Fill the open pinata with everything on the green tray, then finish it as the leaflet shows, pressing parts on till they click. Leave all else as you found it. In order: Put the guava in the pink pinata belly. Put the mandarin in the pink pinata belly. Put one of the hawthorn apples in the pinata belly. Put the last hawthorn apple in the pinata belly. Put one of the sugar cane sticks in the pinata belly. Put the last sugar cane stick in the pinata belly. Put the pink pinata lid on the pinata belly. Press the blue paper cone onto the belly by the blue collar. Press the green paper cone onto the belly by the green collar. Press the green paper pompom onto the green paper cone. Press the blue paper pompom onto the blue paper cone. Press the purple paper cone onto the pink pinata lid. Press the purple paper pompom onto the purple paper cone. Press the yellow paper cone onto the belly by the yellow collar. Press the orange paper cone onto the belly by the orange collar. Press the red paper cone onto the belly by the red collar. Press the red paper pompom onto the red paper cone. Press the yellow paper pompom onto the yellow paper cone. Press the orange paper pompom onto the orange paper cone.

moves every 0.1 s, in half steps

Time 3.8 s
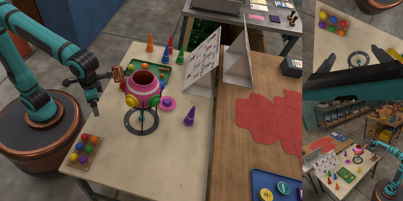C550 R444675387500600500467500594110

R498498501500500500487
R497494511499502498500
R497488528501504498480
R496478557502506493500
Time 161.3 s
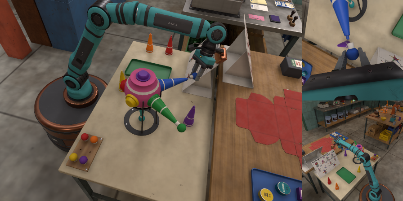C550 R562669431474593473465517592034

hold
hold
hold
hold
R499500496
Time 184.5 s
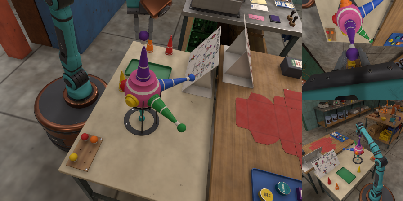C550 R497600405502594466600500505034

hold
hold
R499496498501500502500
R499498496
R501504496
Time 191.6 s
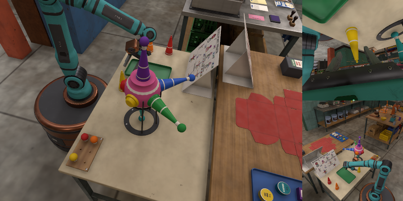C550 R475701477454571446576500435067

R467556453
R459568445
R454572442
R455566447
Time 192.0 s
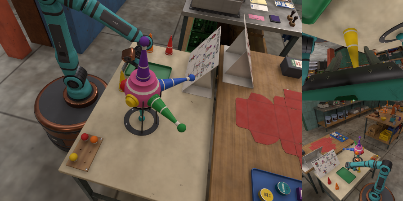C550 R470711469454571447576500435067

R462554458
R472540470
R480526478
R486516487
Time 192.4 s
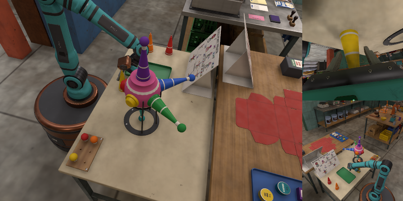C550 R465718463454571447576500435067

hold
hold
R498498501499500498460
R498498501499500498460
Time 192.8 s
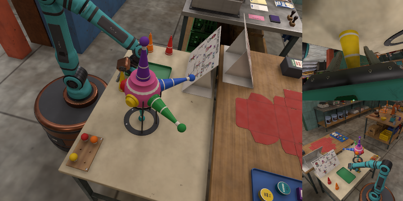C550 R464720462454571446576500435057

R498498501499500498460
R498498501500500500490
R498498501500500500490
R498496501500500500490
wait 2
R498498501
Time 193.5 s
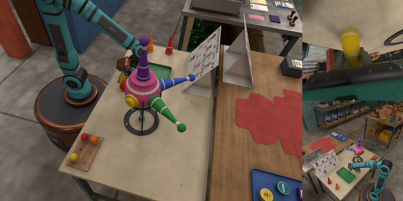C550 R464719462454571446576500435044

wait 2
R498480501
R497462497502500499500
R488440485511498493500
R480432472517498485500
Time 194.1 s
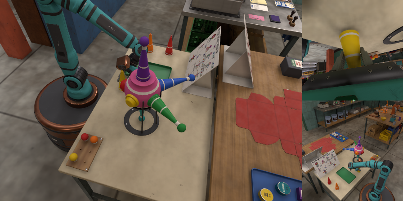C550 R464715462454572447576500435044

R475438465520498482500
R479452466518498483500
R486470477
hold
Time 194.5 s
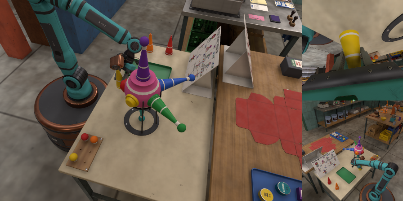C550 R461707457461580455576500436044

R495492495
hold
hold
hold
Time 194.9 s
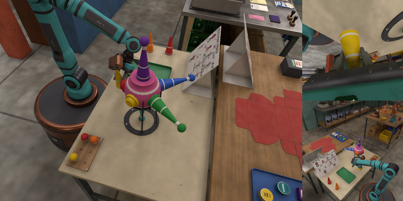C550 R461707456462581455577500436044

R493490489507498496500
R486480479513496493500
R476466457523496486500
R468454438527496478500
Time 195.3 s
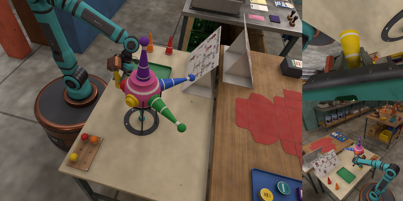C550 R459705454465584459577502437044

R463446421533496475500
R460440409532496471500
R460442401532496471500
R462442392530496472500
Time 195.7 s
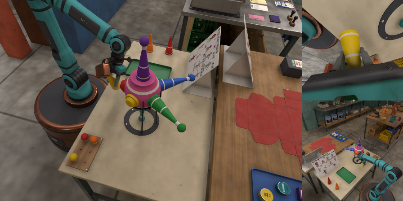C550 R454697441478594476579503439044

R465444387530496472500
R468446382530496472500
R470450378531496469500
R475454372533496467500
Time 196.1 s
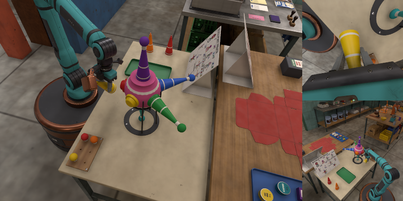C550 R449689423493599492581501441044

R482456366532496465500
R490460364534496464500
R501464368534496462500
R513468373534496462500
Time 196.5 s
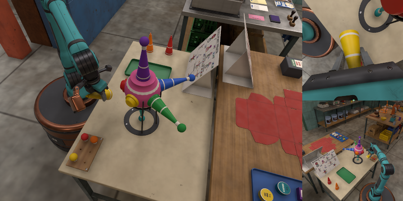C550 R447683403512599511582497442044

R529470381533494460500
R544470390533494460500
R561468400535494460500
R576468410535492460500
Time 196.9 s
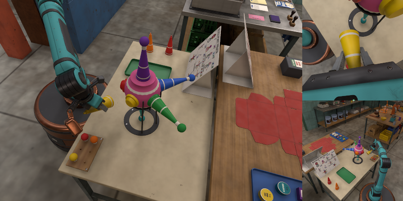C550 R453678385530591529582491444044

R592466425535492460500
R602466441534490462500
R598468456531492469500
R585472470525492475500
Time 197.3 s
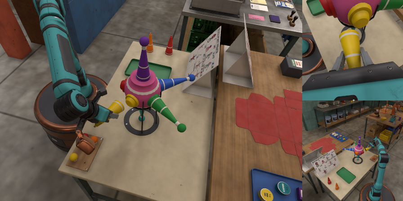C550 R468674374545577546583485446044

R560478483516496483500
R533486493510498489500
hold
hold
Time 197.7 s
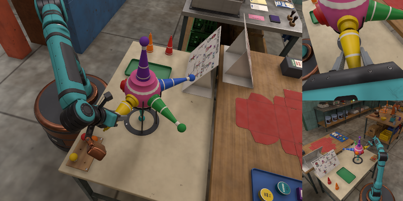C550 R475672372549570553582483446044

hold
R498496501
R498494501
R500492500499502502500
R503492505
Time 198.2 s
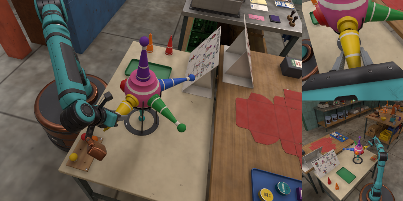C550 R476671372549569553582483446044

R507494513
R509496518
R509496520
R509496520
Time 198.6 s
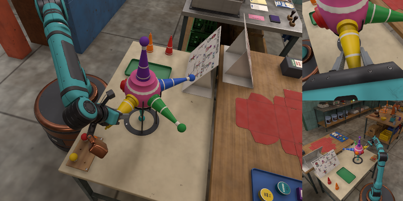C550 R477671374549570552582483445044

R509496520
R509498520
R509498520
R509498520
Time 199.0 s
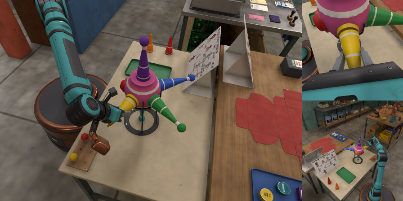C550 R479671377549570552582483445044

R509498520
hold
hold
hold
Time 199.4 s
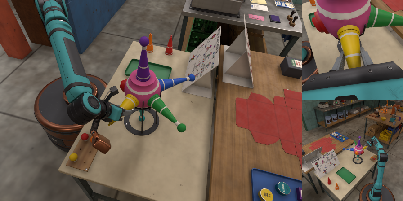C550 R479671378549570552582483445044

R501496504
R496496499
hold
hold
R498496501
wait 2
R501496504
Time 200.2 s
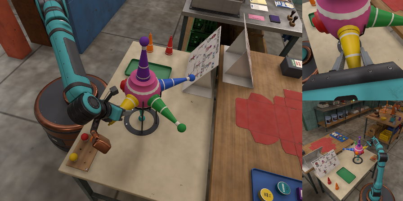C550 R479671378549570552582483445044

R502496506500500500515
R502496506500500500513
hold
hold
R496496499
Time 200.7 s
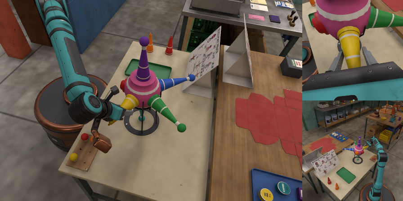C550 R480671379549570552582484445057

R487484489
R475468475
R467442459
R470420448501500502504
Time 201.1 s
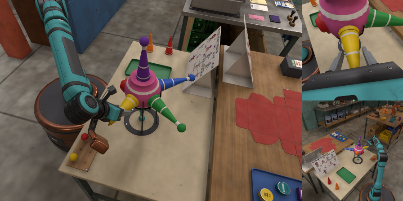C550 R477667376549570552582483445057

R506404451499498504500
R550396462498498507500
R589398485498498507497
R613402504496500507500
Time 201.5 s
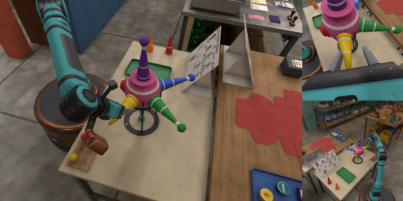C550 R480654369547572551583485445061

R621410522496500507500
R623414536496500507500
R623422551496500509500
R620426564496500507500
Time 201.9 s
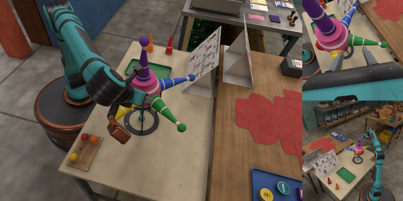C550 R501640373543576549583488446058

R616430580494500508504
R610436589494500508500
R603442602494500508497
R596446609492500508500
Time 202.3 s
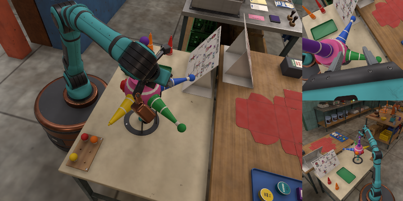C550 R518630385539580547584491446059

R588454618491500506500
R578458626491502506500
R567468633489500507500
R559474640490500509500
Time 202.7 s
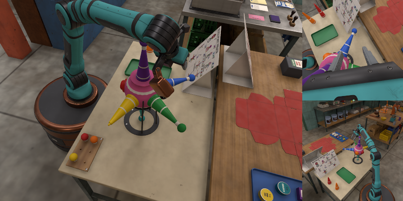C550 R532624404535583543584492447059

R548484645488498509500
R537494650488498509500
R525506653487498507500
R515514653487496507500
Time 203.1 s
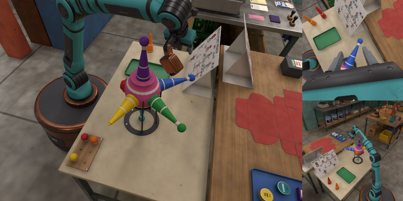C550 R539623426530588537585493448059

R502524652486496510500
R493534650486494510500
R485542649486492510500
R477550644486492510500
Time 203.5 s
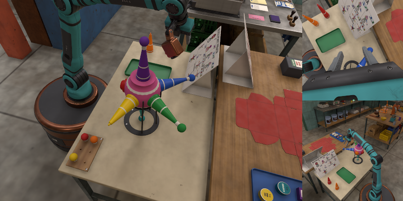C550 R539628449525592531587493451059

R471558642486490510500
R468562638486490510500
R463568636486490510500
R460570634486488510500
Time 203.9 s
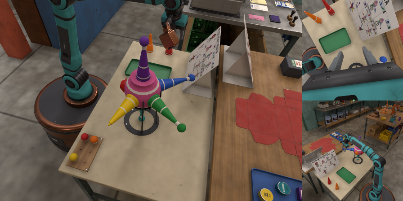C550 R535637471518595525589494456059

R458572633486488510500
R458574633486488510500
R459574630488488509500
R459574630488488509500
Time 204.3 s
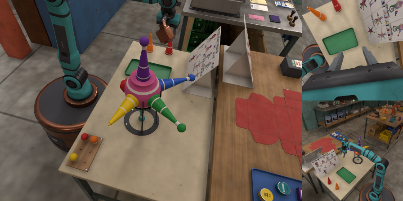C550 R529649491512598519592496462059

R460572632488488509500
R460572632488488509500
R460570634489488507500
R461566636489488507500
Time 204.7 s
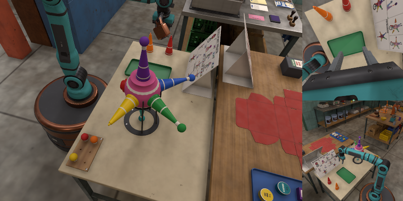C550 R523661511506599513595498468059

R461564638491488506500
R462560640491488506500
R462558640491488506500
R462554640493490504500
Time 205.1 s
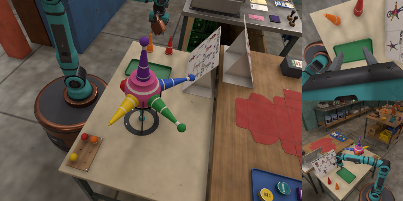C550 R518671533502600507597500474059

R460552640493490504500
R458548641493490504500
R457544637494492502500
R459540628494492502500
